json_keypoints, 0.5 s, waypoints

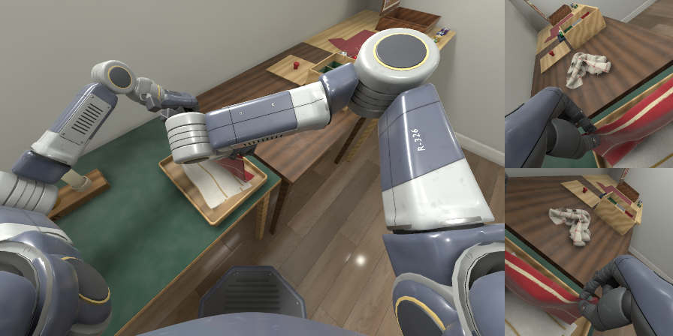R 437 49 146, 12 3 -99, 80 -59 8, 0, tips 17 40 123, 21 53 124, 7 45 63, -10 43 56, -22 42 51. L 567 186 135, -1 -13 -99, -67 74 -8, 0, tips 15 -37 125, 17 -51 126, 7 -45 62, -10 -43 56, -22 -42 50. Base. Head 0 55. Camera 106 1 557, 57 0 -82, 0 -100 0
{"right": {"points": [422.2, 44.5, 264.7, 429.1, 54.6, 144.9, 445.2, 42.8, 146.5], "thumb": [16.7, 40.0, 122.6], "index": [20.5, 52.5, 124.2], "middle": [6.6, 45.3, 63.1], "ring": [-9.9, 43.3, 56.4], "little": [-21.6, 42.0, 51.3]}, "left": {"points": [569.1, 201.2, 253.8, 560.7, 193.4, 133.9, 574.1, 178.7, 135.6], "thumb": [15.0, -37.3, 125.4], "index": [17.0, -51.3, 125.6], "middle": [6.6, -45.1, 62.5], "ring": [-9.9, -42.6, 55.6], "little": [-21.9, -41.9, 50.5]}, "base": [0.0, 0.0, 0.000], "head": [0.000, 0.959]}

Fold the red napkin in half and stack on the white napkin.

{"right": {"points": [430.1, 35.2, 287.7, 439.7, 43.2, 167.9, 455.8, 31.5, 170.1], "thumb": [17.2, 54.2, 116.8], "index": [19.6, 38.5, 117.9], "middle": [6.7, 45.2, 63.6], "ring": [-10.0, 43.0, 56.4], "little": [-21.1, 41.4, 52.0]}, "left": {"points": [575.8, 194.2, 274.3, 568.6, 184.9, 154.5, 582.0, 170.2, 156.5], "thumb": [17.2, -61.6, 115.6], "index": [21.1, -29.5, 115.7], "middle": [6.6, -44.8, 63.1], "ring": [-10.0, -42.4, 56.2], "little": [-21.6, -41.9, 50.5]}}
